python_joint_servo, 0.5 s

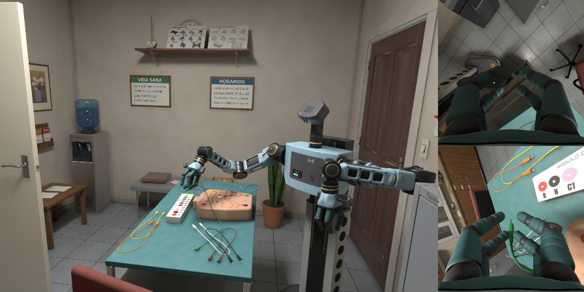R joints 26 50 0 99 64 -77 167, 589 -374 204, 67 27 -69, -63 -28 -72, 18, tips 19 -17 131, 19 17 131, -19 11 130, -19 -11 130. L joints 131 78 -118 126 -80 100 47, 368 320 211, 0 10 -99, 100 0 0, 23, tips 19 19 131, 19 -20 131, -19 -20 131, -19 19 131. Torso joints 684. Base. Camera 1261 869 693, -56 -80 -19, -82 57 2
right.servo_j([0.461, 0.879, 0.007, 1.733, 1.123, -1.349, 2.909])
right.gripper.move(0.018)
right.move_thumb(0.019, -0.017, 0.131)
right.move_index(0.019, 0.017, 0.131)
right.move_middle(-0.019, 0.011, 0.130)
right.move_ring(-0.019, -0.011, 0.130)
left.servo_j([2.282, 1.366, -2.051, 2.206, -1.401, 1.739, 0.813])
left.gripper.move(0.023)
left.move_thumb(0.019, 0.019, 0.131)
left.move_index(0.019, -0.020, 0.131)
left.move_middle(-0.019, -0.020, 0.131)
left.move_ring(-0.019, 0.019, 0.131)
torso.move(0.684)
base.move(0.000, 0.000, 0.000)

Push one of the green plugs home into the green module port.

right.servo_j([0.653, 0.469, 0.594, 1.581, 0.574, -1.983, 3.048])
right.move_thumb(0.019, -0.018, 0.132)
right.move_middle(-0.019, -0.004, 0.123)
right.move_ring(-0.019, 0.004, 0.123)
left.servo_j([2.283, 1.365, -2.050, 2.207, -1.401, 1.741, 0.815])
left.move_thumb(0.019, 0.020, 0.131)
left.move_ring(-0.019, 0.020, 0.131)
